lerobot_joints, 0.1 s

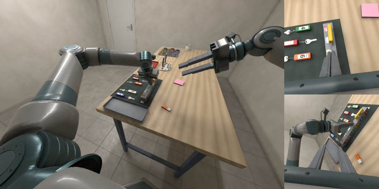R joints 97 28 -77 90 -48 58 29, 601 85 264, -14 85 -52, 42 -42 -80, 40. L joints 104 50 -104 108 70 -72 69, 708 295 59, 50 5 -87, 11 -99 0, 1. Torso joints 536. Camera 130 43 468, 66 38 -64, 50 -87 0
{"right_j1.pos": 96.9, "right_j2.pos": 27.6, "right_j3.pos": -76.9, "right_j4.pos": 90.0, "right_j5.pos": -48.2, "right_j6.pos": 58.0, "right_j7.pos": 28.9, "right_grip.pos": 32, "left_j1.pos": 103.9, "left_j2.pos": 49.6, "left_j3.pos": -103.6, "left_j4.pos": 108.0, "left_j5.pos": 69.6, "left_j6.pos": -71.9, "left_j7.pos": 69.0, "left_grip.pos": 1, "t1.pos": 536.3}

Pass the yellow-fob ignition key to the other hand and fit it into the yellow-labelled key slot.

{"right_j1.pos": 96.9, "right_j2.pos": 27.6, "right_j3.pos": -76.9, "right_j4.pos": 90.0, "right_j5.pos": -48.2, "right_j6.pos": 58.0, "right_j7.pos": 28.9, "right_grip.pos": 32, "left_j1.pos": 103.2, "left_j2.pos": 49.6, "left_j3.pos": -103.7, "left_j4.pos": 108.1, "left_j5.pos": 68.8, "left_j6.pos": -71.4, "left_j7.pos": 69.4, "left_grip.pos": 0, "t1.pos": 536.3}
